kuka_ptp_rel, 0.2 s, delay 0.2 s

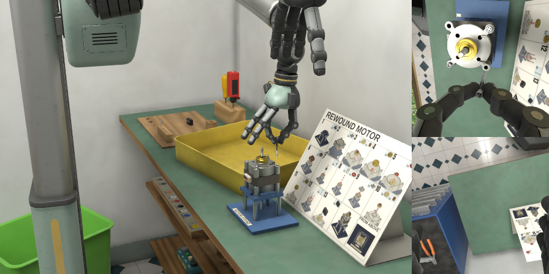R joints 8 133 -14 106 -73 40 13, 362 -561 1348, 0 0 -100, 0 100 0, 126, tips 0 -75 145, 23 74 147, 0 74 147, -23 74 147. L joints 90 -11 -111 68 -71 15 -3, 478 -115 1043, -13 -1 -99, 99 11 -13, 0, tips 0 9 145, 23 -87 141, 0 -7 147, -23 -87 141. Torso joints 936. Base. Camera 13 -1437 1528, 19 93 -32, 98 -21 -3

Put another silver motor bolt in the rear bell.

R: PTP_REL {A1 0.02, A2 -0.04, A3 -0.13, A4 -0.11, A5 0.02, A6 0.00, A7 -0.15}
L: PTP_REL {A1 -0.11, A2 -0.15, A3 -0.09, A4 -0.16, A5 0.05, A6 -0.03, A7 0.01}
